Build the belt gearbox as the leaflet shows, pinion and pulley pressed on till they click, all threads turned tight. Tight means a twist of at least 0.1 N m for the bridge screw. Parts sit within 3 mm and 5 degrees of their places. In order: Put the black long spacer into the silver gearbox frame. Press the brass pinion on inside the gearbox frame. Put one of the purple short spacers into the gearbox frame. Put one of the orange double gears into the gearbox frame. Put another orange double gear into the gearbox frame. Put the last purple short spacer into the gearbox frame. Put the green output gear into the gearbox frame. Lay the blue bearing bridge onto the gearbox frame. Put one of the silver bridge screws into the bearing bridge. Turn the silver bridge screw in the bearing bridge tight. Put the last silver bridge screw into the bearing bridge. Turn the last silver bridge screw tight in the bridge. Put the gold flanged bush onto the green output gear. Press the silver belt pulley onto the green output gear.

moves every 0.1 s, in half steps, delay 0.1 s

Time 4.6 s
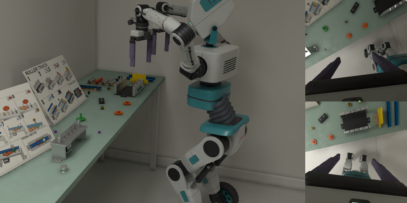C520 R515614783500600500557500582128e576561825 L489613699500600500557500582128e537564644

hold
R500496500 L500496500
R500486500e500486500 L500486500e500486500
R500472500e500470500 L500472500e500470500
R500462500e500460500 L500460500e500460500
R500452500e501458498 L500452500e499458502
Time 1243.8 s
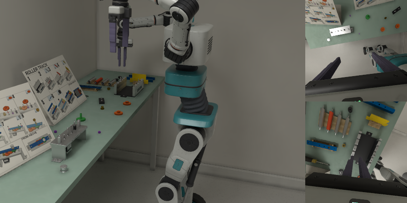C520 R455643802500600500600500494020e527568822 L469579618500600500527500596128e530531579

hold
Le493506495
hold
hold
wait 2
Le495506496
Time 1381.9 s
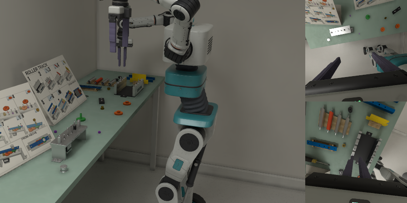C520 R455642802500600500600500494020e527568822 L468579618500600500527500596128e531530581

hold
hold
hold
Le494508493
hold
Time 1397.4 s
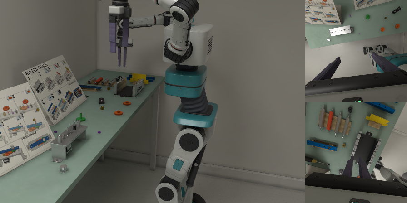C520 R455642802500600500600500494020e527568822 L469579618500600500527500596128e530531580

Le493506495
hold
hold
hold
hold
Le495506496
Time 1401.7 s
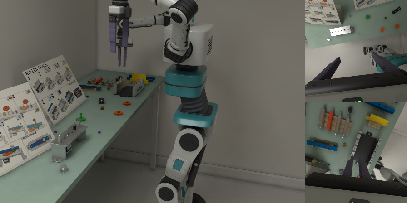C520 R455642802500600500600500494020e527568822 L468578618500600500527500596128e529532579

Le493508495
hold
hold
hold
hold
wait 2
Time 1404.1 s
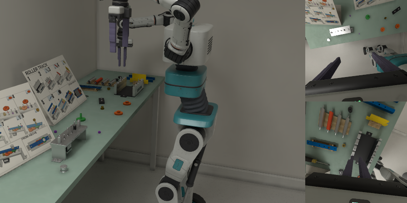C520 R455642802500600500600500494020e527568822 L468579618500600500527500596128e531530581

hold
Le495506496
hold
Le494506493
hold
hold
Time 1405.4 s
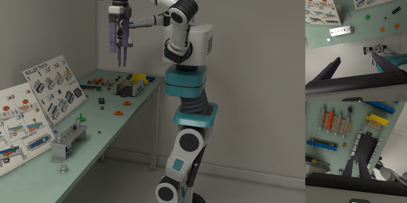C520 R455643802500600500600500494020e528568822 L468579618500600500527500596128e529532579

hold
Le493506495
hold
hold
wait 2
Le495506496
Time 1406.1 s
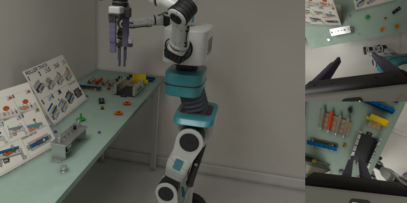C520 R455642802500600500600500494020e527568822 L469579618500600500527500596128e529533578

hold
hold
hold
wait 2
Le513484511
Le525470525
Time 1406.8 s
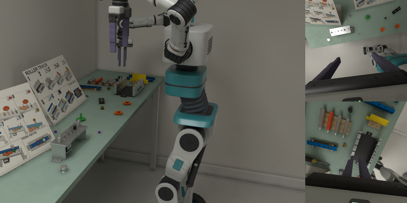C520 R455642802500600500600500494020e528568822 L468579618500600500527500596128e528534578

Le522476521
hold
hold
hold
hold
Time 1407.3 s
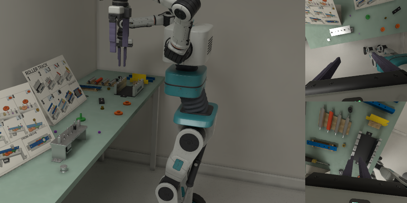C520 R455642802500600500600500494020e527568822 L468579617500600500527500596128e532529581

hold
hold
Le495506496
hold
hold
hold
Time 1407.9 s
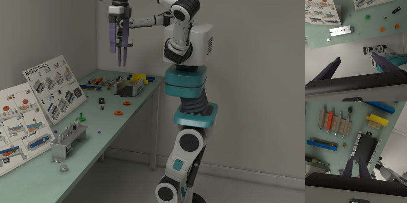C520 R455643802500600500600500494020e528569822 L468579618500600500527500596128e531530581

hold
Le494504493
hold
Le494508493
hold
hold
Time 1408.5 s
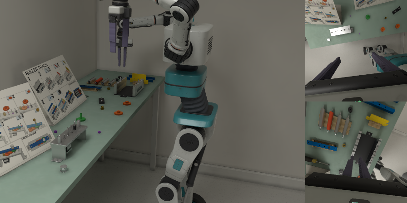C520 R455643802500600500600500494020e527568822 L469579618500600500527500596128e530531580

hold
hold
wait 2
Le494508493
hold
hold
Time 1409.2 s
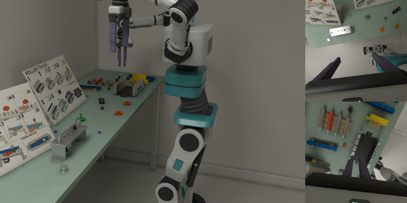C520 R455642802500600500600500494020e528568822 L468579618500600500527500596128e530532579

hold
hold
Le493506495
hold
hold
hold
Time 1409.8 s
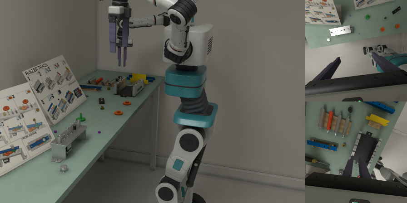C520 R455642802500600500600500494020e528568822 L469579618500600500527500596128e528533578

hold
hold
Le493506495
hold
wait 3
Le514484514
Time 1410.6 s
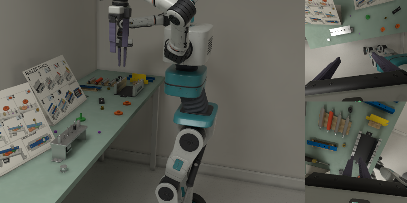C520 R455642802500600500600500494020e527568822 L468579618500600500527500596128e528534577

Le527470525
Le524474522
hold
hold
hold
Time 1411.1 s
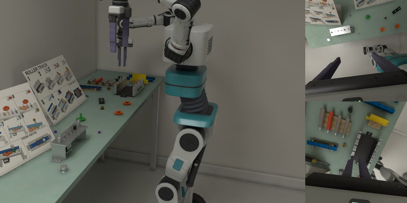C520 R455642802500600500600500494020e528568822 L469578618500600500527500596128e532529581

hold
hold
Le494508493
hold
hold
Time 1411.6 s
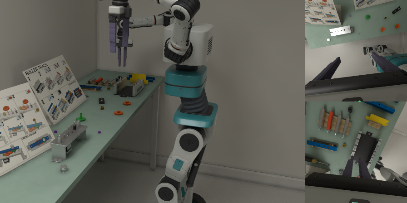C520 R455643802500600500600500494020e527568822 L468579618500600500527500596128e531530581

hold
hold
hold
Le494506493
hold
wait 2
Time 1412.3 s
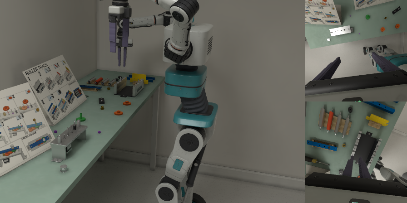C520 R455642802500600500600500494020e527568822 L469579618500600500527500596128e530531580

hold
Le495506496
hold
Le493506495
hold
hold
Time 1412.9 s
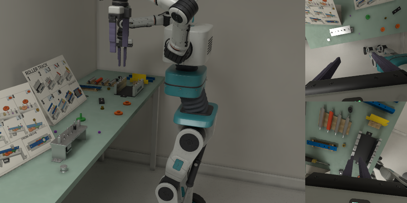C520 R455642802500600500600500494020e527568822 L468579618500600500527500596128e529532579

hold
hold
Le495506496
hold
hold
hold
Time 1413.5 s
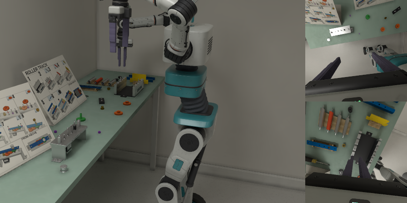C520 R455643802500600500600500494020e528568822 L469579618500600500527500596128e529533578

hold
hold
Le494508493
hold
hold
hold
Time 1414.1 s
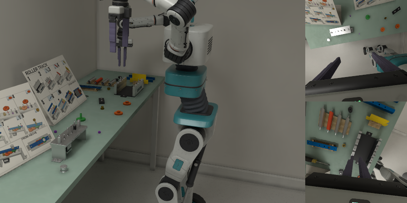C520 R455642802500600500600500494020e528568822 L469579618500600500527500596128e528534577

hold
hold
Le513484511
Le525470525
Le525472525
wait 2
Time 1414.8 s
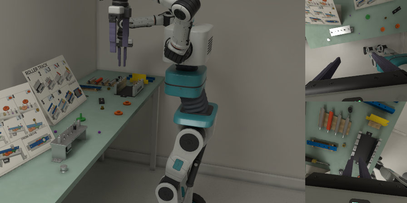C520 R455642802500600500600500494020e527568822 L469578618500600500527500596128e532530581

hold
hold
hold
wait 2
Le494508493
hold
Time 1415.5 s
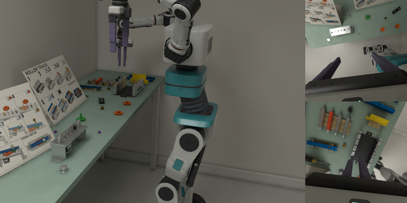C520 R455642802500600500600500494020e527568822 L469579618500600500527500596128e532529581

hold
hold
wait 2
Le494506493
hold
hold
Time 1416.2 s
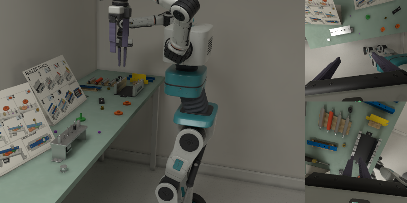C520 R455642802500600500600500494020e528568822 L469578618500600500527500596128e531531580

hold
hold
Le495506496
hold
Le494508493
hold
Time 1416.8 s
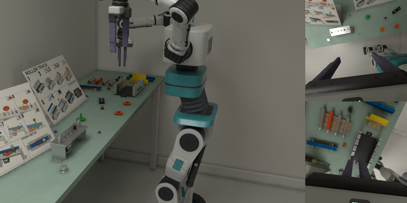C520 R455643802500600500600500494020e528568822 L468579617500600500527500596128e530532579

hold
hold
hold
Le495504496
hold
hold
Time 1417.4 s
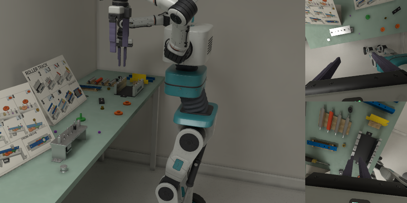C520 R455642802500600500600500494020e527568822 L469579618500600500527500596128e529533578

hold
hold
hold
Le493508495
hold
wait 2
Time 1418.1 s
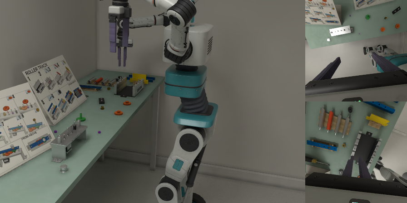C520 R455643802500600500600500494020e528568822 L468579618500600500527500596128e528534577

hold
hold
Le511486511
Le524472522
Le525472525
hold
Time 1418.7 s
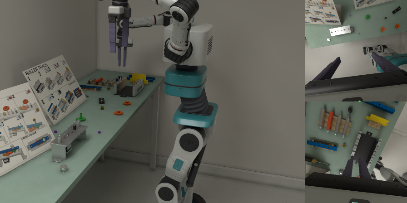C520 R455642802500600500600500494020e527568822 L469579618500600500527500596128e530531580

hold
hold
hold
hold
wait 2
Le494506493
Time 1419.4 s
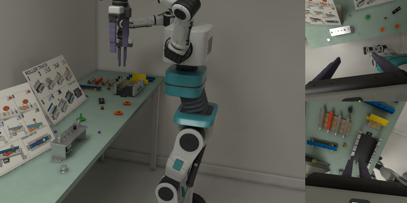C520 R455642802500600500600500494020e528568822 L468579618500600500527500596128e532529581

hold
hold
hold
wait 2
Le494508493
hold
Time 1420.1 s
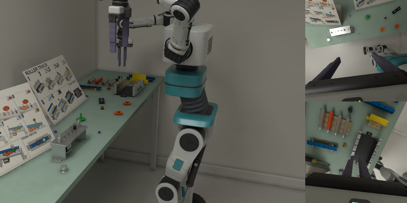C520 R455642802500600500600500494020e527568822 L468579618500600500527500596128e531530580

hold
hold
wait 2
Le492508493
hold
hold
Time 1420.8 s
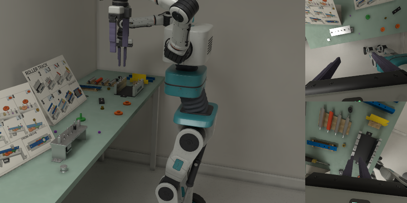C520 R455642802500600500600500494020e527568822 L468578618500600500527500596128e530532579

hold
hold
hold
Le493508495
hold
hold
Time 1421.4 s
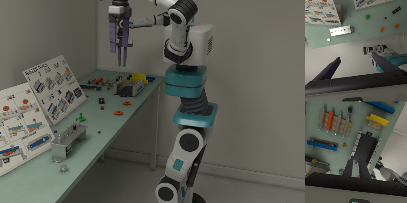C520 R455643802500600500600500494020e527568822 L469579618500600500527500596128e529533578

hold
hold
hold
Le494506493
hold
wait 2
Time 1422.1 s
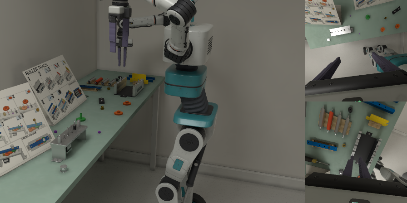C520 R455642802500600500600500494020e527568822 L468578618500600500527500596128e528534577

hold
hold
Le509488510
Le522474521
Le525472525
hold
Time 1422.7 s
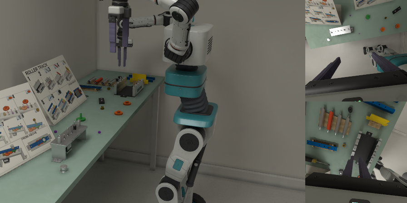C520 R455642802500600500600500494020e527568822 L468579618500600500527500596128e530531579

hold
hold
hold
hold
Le496506494
hold
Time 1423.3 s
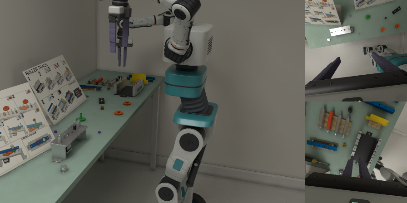C520 R455642802500600500600500494020e527568822 L469579618500600500527500596128e532530581

hold
hold
hold
hold
Le492508493
hold
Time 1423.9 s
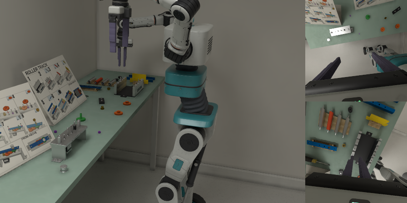C520 R455642802500600500600500494020e527568822 L469579618500600500527500596128e531530580

hold
hold
hold
Le495506496
hold
hold
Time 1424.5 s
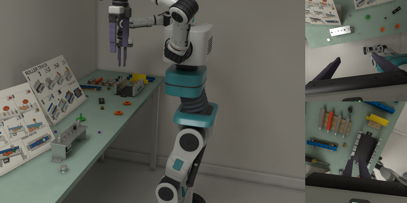C520 R455643802500600500600500494020e527568822 L468579618500600500527500596128e530532579

hold
Le495506496
hold
hold
Le493506495
hold
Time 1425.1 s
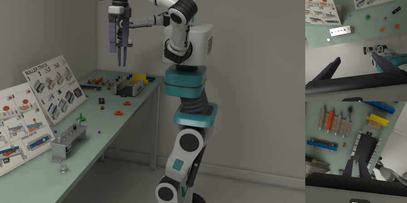C520 R455642802500600500600500494020e528568822 L468579617500600500527500596128e529533578

hold
hold
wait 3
Le495506496
hold
hold
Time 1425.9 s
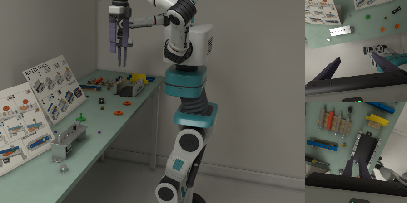C520 R455643802500600500600500494020e527568822 L469579618500600500527500596128e528534577

hold
Le505492504
Le516480515
Le525472525
Le522476521
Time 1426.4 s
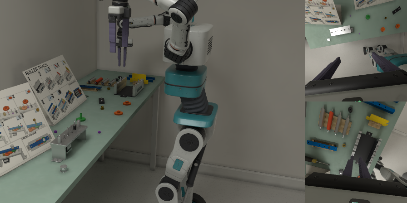C520 R455642802500600500600500494020e527568822 L468579617500600500527500596128e529532579

hold
hold
hold
hold
hold
hold
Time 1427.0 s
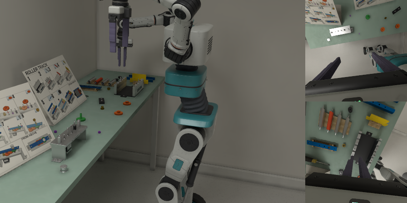C520 R455642802500600500600500494020e527568822 L469579618500600500527500596128e532529581

Le496506494
hold
hold
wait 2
Le495506496
hold
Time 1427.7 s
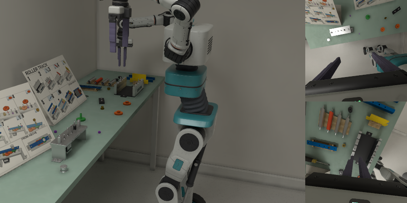C520 R455642802500600500600500494020e527568822 L469579618500600500527500596128e531530581

Le492508493
hold
hold
hold
hold
hold
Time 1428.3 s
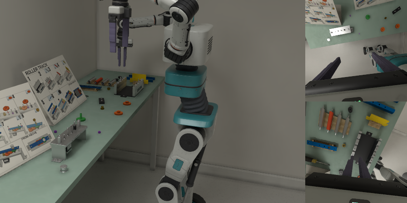C520 R455642802500600500600500494020e527568822 L469579618500600500527500596128e530532579

Le495506496
hold
hold
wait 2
Le495506496
hold
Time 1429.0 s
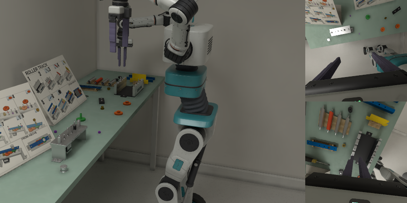C520 R455642802500600500600500494020e528568822 L468579618500600500527500596128e529532579

hold
hold
hold
Le494506493
hold
hold
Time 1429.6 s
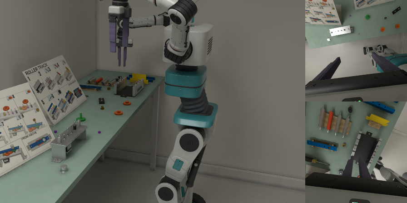C520 R455642802500600500600500494020e528568822 L469578618500600500527500596128e528534578

hold
hold
hold
Le511486511
Le523472524
Le523474524
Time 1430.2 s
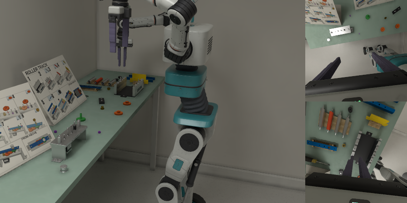C520 R455642802500600500600500494020e527568822 L468579617500600500527500596128e529533578

hold
hold
hold
hold
hold
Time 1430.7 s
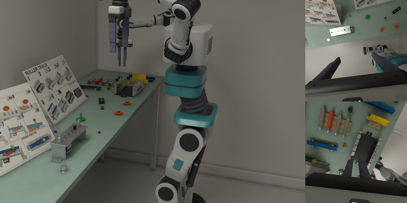C520 R455642802500600500600500494020e527568822 L468579617500600500527500596128e532529581

Le494506493
hold
hold
hold
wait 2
Le494508493
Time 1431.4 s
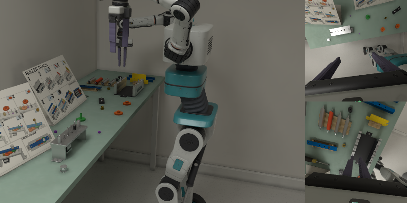C520 R455642802500600500600500494020e527568822 L468579618500600500527500596128e531530581

hold
hold
hold
hold
Le495506496
hold
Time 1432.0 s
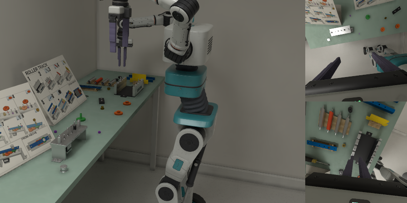C520 R455642802500600500600500494020e527568822 L469579618500600500527500596128e530531580

Le494506493
hold
hold
hold
hold
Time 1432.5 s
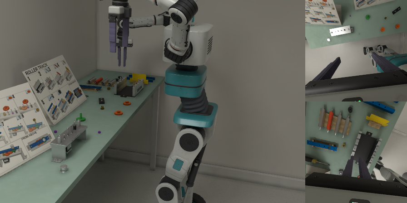C520 R455642802500600500600500494020e527568822 L468579618500600500527500596128e529532578

hold
hold
Le493508495
hold
hold
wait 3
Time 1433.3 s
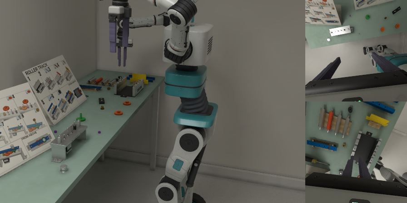C520 R455642802500600500600500494020e528568822 L469579618500600500527500596128e528534578

hold
Le493506495
hold
hold
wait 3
Le515484512
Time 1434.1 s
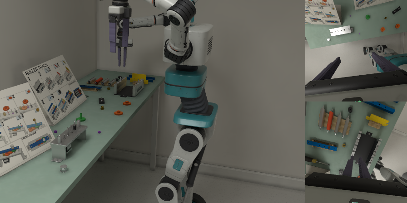C520 R455642802500600500600500494020e527568822 L468579618500600500527500596128e528534577

Le527470525
Le525472525
hold
hold
hold
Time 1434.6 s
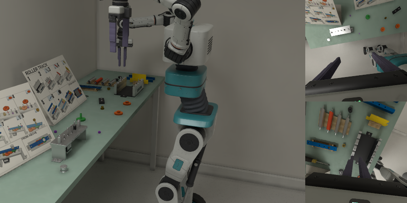C520 R455642802500600500600500494020e528568822 L469578618500600500527500596128e532529581

hold
hold
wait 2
Le492508493
hold
hold
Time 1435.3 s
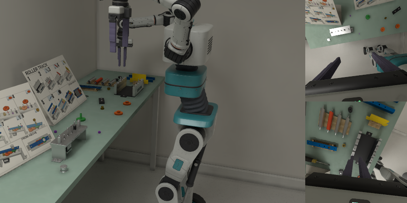C520 R455642802500600500600500494020e527568822 L469579618500600500527500596128e531530581

hold
hold
hold
Le496506494
hold
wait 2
